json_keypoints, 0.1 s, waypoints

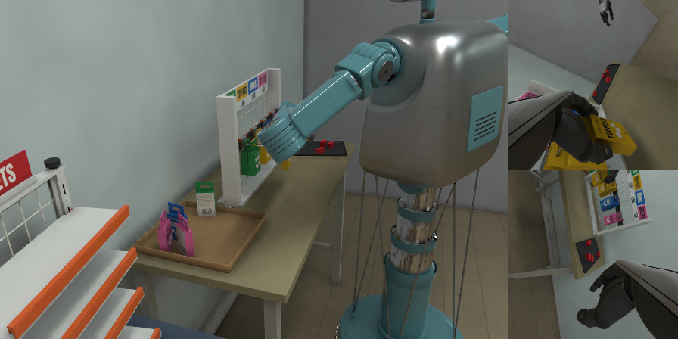R 358 -438 152, 44 -28 -85, 59 80 4, 24, tips 15 20 124, 15 74 126, 6 43 74. L 399 203 166, 37 2 -93, -52 83 -19, 56, tips 16 -11 125, 24 -81 125, 6 -81 125. Base. Camera -626 1159 703, 72 -57 -40, -63 -78 -4
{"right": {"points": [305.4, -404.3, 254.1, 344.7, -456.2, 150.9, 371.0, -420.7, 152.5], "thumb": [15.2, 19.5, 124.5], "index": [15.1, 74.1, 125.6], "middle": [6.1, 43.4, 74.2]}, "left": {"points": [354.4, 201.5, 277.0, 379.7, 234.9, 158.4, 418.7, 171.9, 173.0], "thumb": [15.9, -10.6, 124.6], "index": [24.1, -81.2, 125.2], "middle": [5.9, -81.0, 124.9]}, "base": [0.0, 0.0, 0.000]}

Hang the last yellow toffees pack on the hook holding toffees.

{"right": {"points": [305.4, -403.4, 253.9, 344.5, -456.3, 151.1, 371.3, -420.3, 152.6], "thumb": [15.7, 19.1, 124.4], "index": [15.1, 74.2, 125.6], "middle": [6.0, 43.3, 74.2]}, "left": {"points": [369.5, 208.2, 281.6, 404.9, 231.8, 165.4, 430.5, 178.2, 178.2], "thumb": [15.2, -16.6, 124.2], "index": [24.0, -79.0, 125.1], "middle": [6.7, -79.2, 124.4]}}
